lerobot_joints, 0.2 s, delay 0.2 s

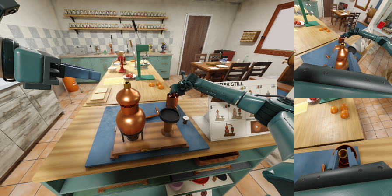R joints 81 58 -78 84 -121 53 37, 660 -380 130, 73 -4 -68, -5 -100 0, 25. L joints 75 35 -30 126 -99 79 24, 404 41 377, 47 -78 -40, -86 -52 0, 33. Torso joints 406. Base. Head -17 31. Camera 116 -26 457, 82 -24 -51, -28 -96 0
{"right_j1.pos": 80.8, "right_j2.pos": 58.3, "right_j3.pos": -78.4, "right_j4.pos": 84.4, "right_j5.pos": -121.3, "right_j6.pos": 52.8, "right_j7.pos": 36.7, "right_grip.pos": 23, "left_j1.pos": 75.1, "left_j2.pos": 35.0, "left_j3.pos": -29.5, "left_j4.pos": 125.9, "left_j5.pos": -98.7, "left_j6.pos": 79.0, "left_j7.pos": 23.7, "left_grip.pos": 30, "t1.pos": 405.7, "forward.pos": 0.0, "left.pos": 0.0, "turn_left.pos": 0.0, "pan.pos": -16.5, "tilt.pos": 30.9}

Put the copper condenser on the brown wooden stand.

{"right_j1.pos": 85.2, "right_j2.pos": 58.7, "right_j3.pos": -76.2, "right_j4.pos": 87.1, "right_j5.pos": -119.6, "right_j6.pos": 59.9, "right_j7.pos": 37.0, "right_grip.pos": 0, "left_j1.pos": 75.1, "left_j2.pos": 35.1, "left_j3.pos": -29.4, "left_j4.pos": 126.0, "left_j5.pos": -98.7, "left_j6.pos": 79.0, "left_j7.pos": 23.7, "left_grip.pos": 30, "t1.pos": 405.8, "forward.pos": -0.2, "left.pos": -0.2, "turn_left.pos": 0.0, "pan.pos": -16.5, "tilt.pos": 30.9}
